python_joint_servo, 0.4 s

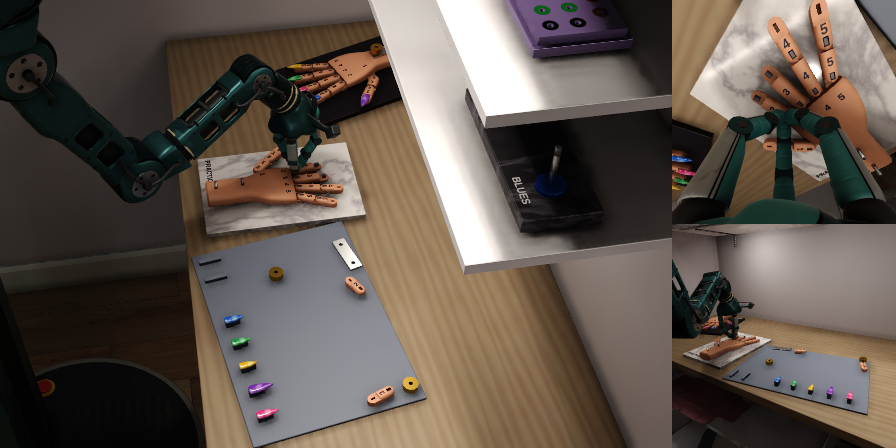R joints -29 20 94 -10 -73 -166, 509 218 50, 3 1 -100, -97 -26 -4, 0, tips 0 -7 153, 7 4 153, -7 4 154. Torso joints 657. Base. Camera 336 -1238 1389, 12 69 -72, 99 -16 0
arm.servo_j([-0.510, 0.354, 1.638, -0.174, -1.277, -2.904])
arm.gripper.move(0.000)
arm.move_thumb(0.000, -0.007, 0.153)
arm.move_index(0.007, 0.004, 0.153)
arm.move_middle(-0.007, 0.004, 0.154)
torso.move(0.657)
base.move(0.000, 0.000, 0.000)

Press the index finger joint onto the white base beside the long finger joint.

arm.servo_j([-0.509, 0.353, 1.616, -0.175, -1.255, -2.900])
arm.move_thumb(0.000, -0.002, 0.150)
arm.move_index(0.002, 0.002, 0.150)
arm.move_middle(0.000, 0.000, 0.150)
